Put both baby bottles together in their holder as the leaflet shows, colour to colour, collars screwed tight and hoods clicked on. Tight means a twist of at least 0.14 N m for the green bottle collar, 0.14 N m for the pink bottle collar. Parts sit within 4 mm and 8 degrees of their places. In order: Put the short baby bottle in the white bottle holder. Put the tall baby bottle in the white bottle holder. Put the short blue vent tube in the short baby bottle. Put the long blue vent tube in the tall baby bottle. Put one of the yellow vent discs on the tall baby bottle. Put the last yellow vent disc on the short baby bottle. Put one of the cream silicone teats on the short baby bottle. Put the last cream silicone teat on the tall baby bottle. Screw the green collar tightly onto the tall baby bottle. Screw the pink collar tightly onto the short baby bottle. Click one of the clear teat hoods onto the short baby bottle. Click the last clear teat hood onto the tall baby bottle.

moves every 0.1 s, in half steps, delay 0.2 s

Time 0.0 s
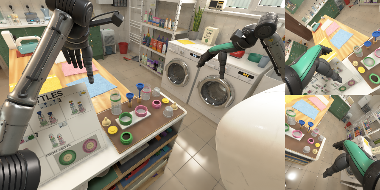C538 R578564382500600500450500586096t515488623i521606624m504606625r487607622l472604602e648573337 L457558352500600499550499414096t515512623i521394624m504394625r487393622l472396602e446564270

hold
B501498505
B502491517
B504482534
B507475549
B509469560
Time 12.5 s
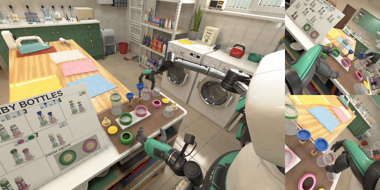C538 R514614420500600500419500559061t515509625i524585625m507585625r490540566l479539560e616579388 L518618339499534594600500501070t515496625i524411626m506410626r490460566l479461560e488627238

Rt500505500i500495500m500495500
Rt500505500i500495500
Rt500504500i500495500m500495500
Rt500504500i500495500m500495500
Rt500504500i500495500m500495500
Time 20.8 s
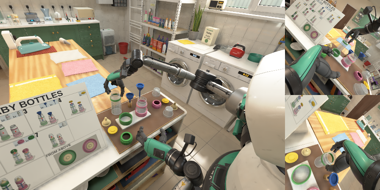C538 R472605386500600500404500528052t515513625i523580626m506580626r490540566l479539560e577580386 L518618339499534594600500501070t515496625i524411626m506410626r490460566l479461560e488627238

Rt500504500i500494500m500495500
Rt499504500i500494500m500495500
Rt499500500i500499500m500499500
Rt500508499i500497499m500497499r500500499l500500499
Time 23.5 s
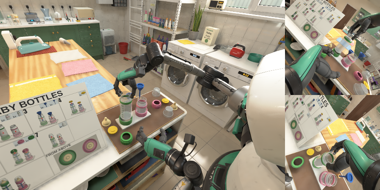C538 R488592367500600500404500528040t515518625i524573625m506573625r490543556l478542551e585576389 L518618339499534594600500501070t515496625i524411626m506410626r490460566l479461560e488627238

R499536503
R500532500e513510502
R502526499e509504501
R502514499
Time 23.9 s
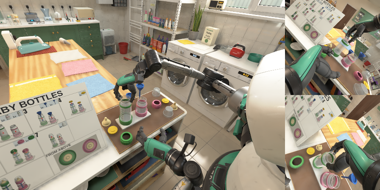C538 R487600368500600500404500528040t515518625i524573625m506573625r490543556l478542551e586579389 L518618339499535594600500501070t515496625i524411626m506410626r490460566l479461560e488627238

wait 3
Rt501509499i499495499m500496499
Rt499500500i500499500m500499500
Rt500499500i500501500m500501500
Rt500499500i500502500m500502500
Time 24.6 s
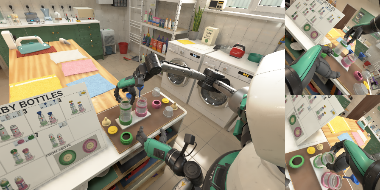C538 R487602368500600500404500528041t516517625i524573625m506573625r490543556l478542551e587579389 L518618339499534594600500501070t515496625i524411626m506410626r490460566l479461560e488627238

Rt500499500i500502500m500503500
R500500500t500498500i500503500m500503500
Rt500493500i500507500m500508500r500498504l501498502
Rt500495500r500499503l500499503
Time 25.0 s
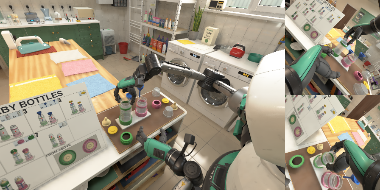C538 R487602368500600500404500528046t515515625i524576625m506576626r490543556l478542551e588579389 L518618339499535594600500501070t515496625i524411626m506410626r490460566l479461560e488627238

Rr500498507l501498505
Rr500500504l500499504
R501490502r500500504
R501476502500498500500t500501500r500500502l500500502
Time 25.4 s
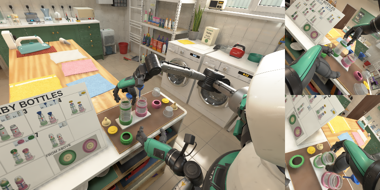C538 R487602368500600500404500528058t515510625i524582625m506583626r490541561l478540555e588579389 L518618339499534594600500501070t515496625i524411626m506410626r490460566l479461560e488627238

R501474523500496500500r500500502
R506490555500492500500l501500502
R510508579500488500500r500499501
R511518589500488500500r500499501
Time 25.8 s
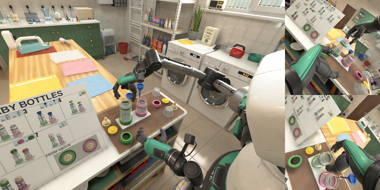C538 R487598371500600500404500526057t515511625i524582625m506583626r490541564l478540558e587578389 L518617339499534594600500501070t515496625i524411626m506410626r490460566l479461560e488627238

R509524588501490502500r500499501l500499501
R510530585501490502500
R509530569502490499500
R505528547502494499500
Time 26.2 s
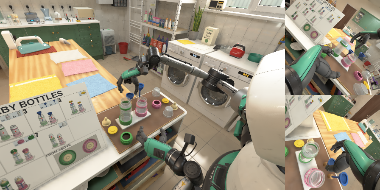C538 R489603389500600500402500518057t515511625i524582625m506583626r490540566l479539560e593580389 L518618339499535594600500501070t515496625i524411626m506410626r490460566l479461560e488627238

R502520525500496500500
R501510510
hold
hold
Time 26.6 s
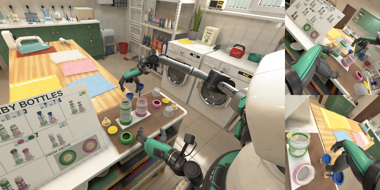C538 R490608398500600499401500513057t515511625i524582625m506583626r490540566l478539560e595581389 L518618339499535594600500501070t515496625i524411626m506410626r490460566l479461560e488627238

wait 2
R501518496
R500536494e510506499
R501546496
R500540500
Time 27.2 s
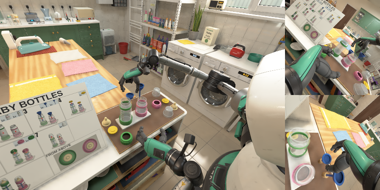C538 R490609398500600500401500514057t515511625i524582625m506583626r490540566l478539560e596582389 L518618339499534594600500501070t515496625i524411626m506410626r490460566l479461560e488627238

R500528500
hold
hold
hold
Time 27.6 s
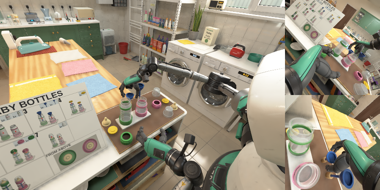C538 R490617397500600499401500513057t515511625i524582625m506583626r490540566l478539560e597584389 L518618339499535594600500501070t515496625i524411626m506410626r490460566l479461560e488627237

hold
Rt500502500i500497500m500497500
R500500500t500504500i500495500m500495500
Rt500504500i500495500m500495500
Rt500504500i500495500m500495500
Rt500504500i500495500m500494500
Rt500504500i500495500m500495500
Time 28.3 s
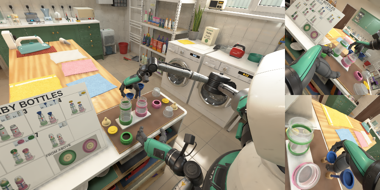C538 R490618398500600500401500514050t515514625i524578625m506579626r490540566l478539560e597584389 L518618339499534594600500501070t515496625i524411626m506410626r490460566l479461560e488627238

Rt500505500i500495500m500494500
Rt500505500i500495500m500494500
Rt500505500i500494500m500494500
Rt500503499i500498499m500498499
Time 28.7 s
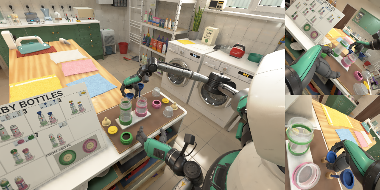C538 R490618398500600500401500514038t515519625i524572626m506572626r490540566l478539560e597584389 L518618339499534594600500501070t515496625i524411626m506410626r490460566l479461560e488627238

Rt500509498i499497499m500497498r500500499l500501499
Rt501514497i499495499m500494498r500500497l501500497
R502496499t501515497i499493499m500493498l501501497
R502480499i499492498m500492497r500500497
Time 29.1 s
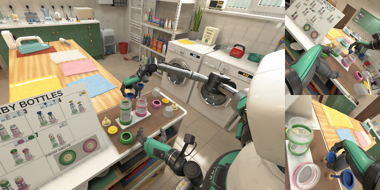C538 R490618398500600500401500514035t515520624i524570625m506570625r490540566l478539560e597584389 L518618339499534594600500501070t515496625i524411626m506410626r490460566l479461560e488627238

R500460500m500491497r500500497l501500497
R500444500i499492498l500500498
R501432497m500492498r500500497l500500498
R509418490t501514497r500501497l500500498
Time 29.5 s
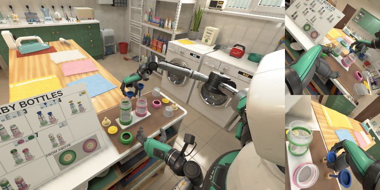C538 R490614398500600500401500514033t515522624i524569625m506570625r490540562l479540556e597583389 L518618339499535594600500501070t515496625i524411626m506410626r490460566l479461560e488627238

R518408483
R534410469r500501498l500501498
R549420458e529468505
R560436446e546472504
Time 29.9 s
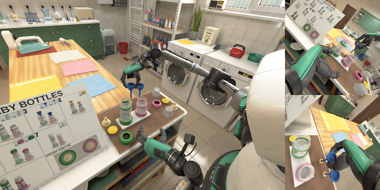C538 R492598396500600500401500514032t516522624i524569625m506569625r490541558l479540553e595578390 L518618339499534594600500501070t515496625i524411626m506410626r490460566l479461560e488627238

R563454443r499501499l500501499
R547488457
R528520476
R511524490r500501499
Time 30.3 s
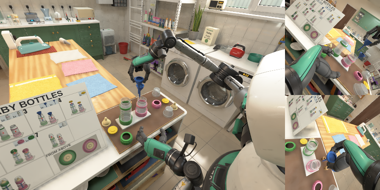C538 R503584386500600500401500514032t516522624i524569625m506569625r490541557l478541552e603573390 L518618339499534594600500501070t515496625i524411626m506410626r490460566l479461560e488627238

hold
hold
hold
hold
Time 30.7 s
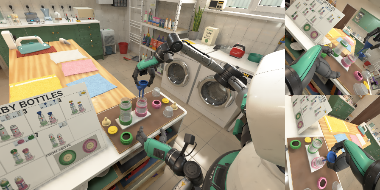C538 R507587383500600500401500514032t516522624i524569625m506569625r490542556l478541551e607573390 L518618339499535594600500501070t515496625i524411626m506410626r490460566l479461560e488627238

R503518501
R503538501
R503560501
R500570500
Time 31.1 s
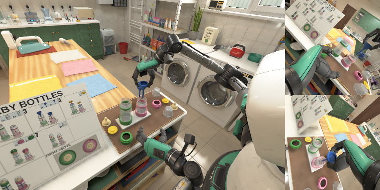C538 R507589383500600500401500514032t516522624i524569625m506569625r490543556l478541551e608574390 L518618339499534594600500501070t515496625i524411626m506410626r490460566l479461560e488627238

R500564500
R500548500
R500534500
R500528500
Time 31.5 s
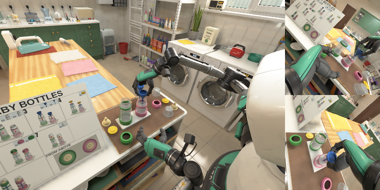C538 R507602383500600499401500514032t516522624i524569625m506569625r490543556l478541551e612577389 L518618339499535594600500501070t515496625i524411626m506410626r490460566l479461560e488627238

R500516500
hold
hold
hold
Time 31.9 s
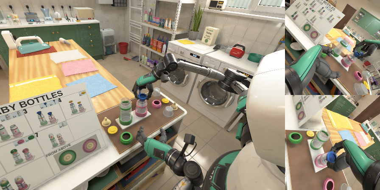C538 R507607383500600499401500514032t516522624i524569625m506569625r490543556l478541551e613579389 L518618339499534594600500501070t515496625i524411626m506410626r490460566l479461560e488627238

Rt500507499i500496499m500496499
Rt499500500i500499500m500499500
Rt500499500i500501500m500501500
Rt500499500i500502500m500502500
Rt501499500i500503500m500502500
Rt500498500i500503500m500503500
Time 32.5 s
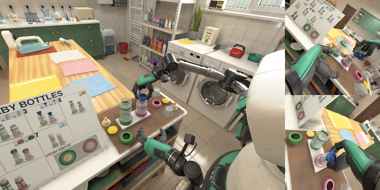C538 R507607383500600500401500514035t515520624i524570625m506570626r490543556l478541551e613579389 L518618339499534594600500501070t515496625i524411626m506410626r490460566l479461560e488627238

Rt500492500i500509500m500509500r500500503l500499501
Rt500491500i500510500m500510499r500499504l501498505
Rr500498507l500499504
Rt500498500
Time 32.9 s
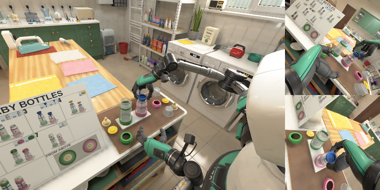C538 R507607383500600500401500514044t515517624i524575625m506575626r490542557l478541551e613579389 L518618339499534594600500501070t515496625i524411626m506410626r490460566l479461560e488627238

Rm500501500r500501503l500500502
Rr500500502
R501490502r500500502
R499472504r500499502l500500502
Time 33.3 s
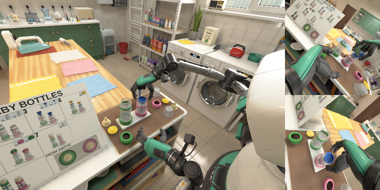C538 R507607383500600500401500514057t515511624i524582625m506583625r490541563l478540556e613579389 L518618339499534594600500501070t515496625i524411626m506410626r490460566l479461560e488627238

R496460527
R493460559
R489466586l501500501
R488474597
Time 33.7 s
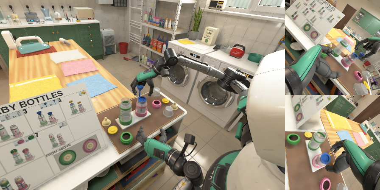C538 R507601387500600500401500514057t515511624i524582625m506583625r490540566l478540558e612578389 L518618339499534594600500501070t515496625i524411626m506410626r490460566l479461560e488627238

R489486586
R492500564503498501500l500499501e486494503
R495508535
R499504515
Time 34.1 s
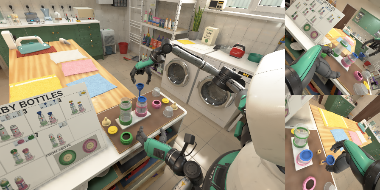C538 R504597405500600499401501513057t515511624i524582625m506583625r490540566l479540559e606577390 L518618339499535594600500501070t515496625i524411626m506410626r490460566l479461560e488627238

R501500502
hold
hold
hold
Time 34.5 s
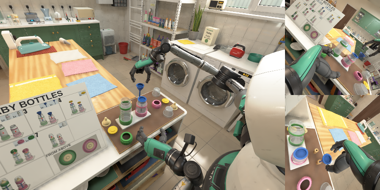C538 R504598408500600500401500512057t515511624i524582625m506583625r490540566l478539560e606577390 L518617339499534594600500501070t515496625i524411626m506410626r490460566l479461560e488628238

R500518500
R500536500
R500546500
R500542500
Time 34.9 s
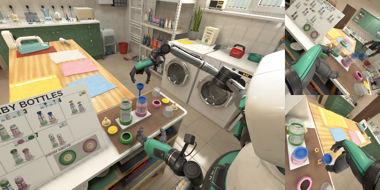C538 R504600408500600500401500513057t515511624i524582625m506583625r490540566l478539560e606577390 L518618339499534594600500501070t515496625i524411626m506410626r490460566l479461560e488627238

R500526500
hold
R502500499
hold
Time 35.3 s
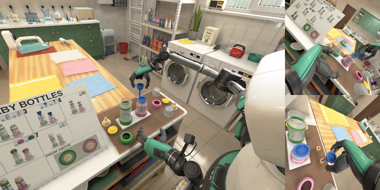C538 R504607408500600500401500512057t515511624i524582625m506583625r490540566l478539560e608579390 L518618339499535594600500501070t515496625i524411626m506410626r490460566l479461560e488628238

Rt500503500i500497500m500497500
Rt500505500i500495500m500495500
Rt500505500i500495500
Rt500504500i500495500m500495500
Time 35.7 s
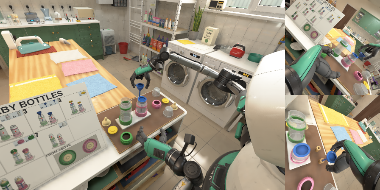C538 R504607408500600500401500513054t515512624i524581625m506581625r490540566l478539560e608579389 L518618339499534594600500501070t515496625i524411626m506410626r490460566l479461560e488628238

Rt500504500i500495500m500495500
Rt500504500i500495500m500495500
Rt500504500i500495500m500495500
Rt500504500i500495500m500495500
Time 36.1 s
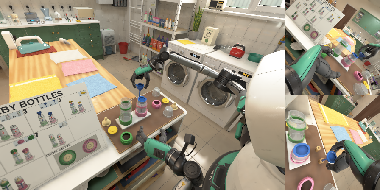C538 R504607408500600500401500513042t515518624i524574625m506574625r490540566l478539560e608579389 L518618339499534594600500501070t515496625i524411626m506410626r490460566l479461560e488628238

Rt500501500i500495500m500495500
Rt500503500i499499500m500499500
Rt500509498i499497499m500498499r500500499l501501498
R500500500t501515497i499495498m500496498r500500497
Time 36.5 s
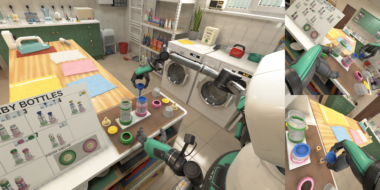C538 R504607408500600500401500513036t515519625i524570626m506570625r490540566l478539560e608579389 L518618339499534594600500501070t515496625i524411626m506410626r490460566l479461560e488628238

R500496500t501515497i499493498m500494498l501500497
R500480500i499491499m500492498r500500497l501500497
R499462498r500500497
R499446498r500500497l500500498
